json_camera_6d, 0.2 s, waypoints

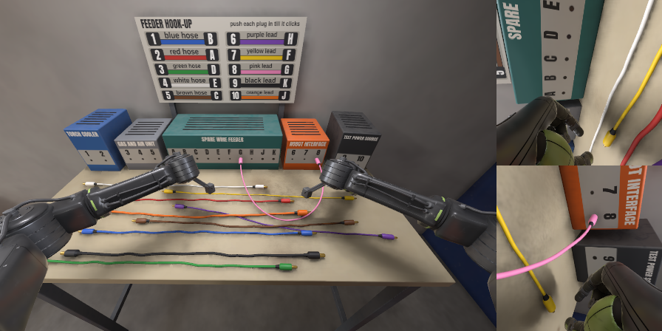R 353 77 639, 71 57 41, 5 -62 78, 13, tips 15 27 124, 16 66 125, 6 43 74, -10 40 66, -21 39 59. L -288 56 663, -70 54 47, -4 62 -78, 13, tips 15 -27 124, 15 -67 125, 6 -43 74, -10 -40 66, -21 -39 59. Base. Camera 515, 0 -79 -62
{"right": {"position": [0.353, 0.077, 0.639], "rotation": [-0.703, 0.537, 0.466, 0.046, -0.620, 0.783], "gripper": 0.013, "thumb": [0.015, 0.027, 0.124], "index": [0.016, 0.066, 0.125], "middle": [0.006, 0.043, 0.074], "ring": [-0.010, 0.040, 0.066], "little": [-0.021, 0.039, 0.059]}, "left": {"position": [-0.288, 0.056, 0.663], "rotation": [0.710, 0.570, 0.414, -0.045, 0.623, -0.781], "gripper": 0.013, "thumb": [0.015, -0.027, 0.124], "index": [0.015, -0.067, 0.125], "middle": [0.006, -0.043, 0.074], "ring": [-0.010, -0.040, 0.066], "little": [-0.021, -0.039, 0.059]}, "base": [0.000, 0.000, 0.000]}

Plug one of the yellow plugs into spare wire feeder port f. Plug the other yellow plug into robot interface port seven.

{"right": {"position": [0.353, 0.101, 0.658], "rotation": [-0.704, 0.534, 0.469, 0.045, -0.625, 0.779], "gripper": 0.013, "thumb": [0.015, 0.027, 0.124], "index": [0.015, 0.066, 0.125], "middle": [0.006, 0.043, 0.074], "ring": [-0.010, 0.041, 0.066], "little": [-0.021, 0.039, 0.059]}, "left": {"position": [-0.288, 0.082, 0.685], "rotation": [0.709, 0.571, 0.414, -0.046, 0.623, -0.781], "gripper": 0.013, "thumb": [0.015, -0.027, 0.124], "index": [0.015, -0.067, 0.125], "middle": [0.006, -0.044, 0.074], "ring": [-0.010, -0.040, 0.066], "little": [-0.021, -0.039, 0.060]}, "base": [0.000, 0.000, 0.000]}
